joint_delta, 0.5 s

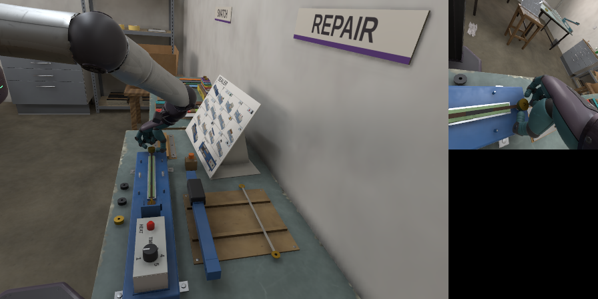R joints 12 93 60 68 141 -68 70, 484 226 67, 0 0 -100, -82 58 0, 20, tips 17 22 106, 17 71 107, 7 43 74, -10 40 66, -21 39 59. Torso joints 847. Base. Camera 497 -621 511, 25 86 -45, 97 -24 8

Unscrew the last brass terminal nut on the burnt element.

R500500500500500500500491t500505500i500491500m500500500r500500500l500500500 B500500500
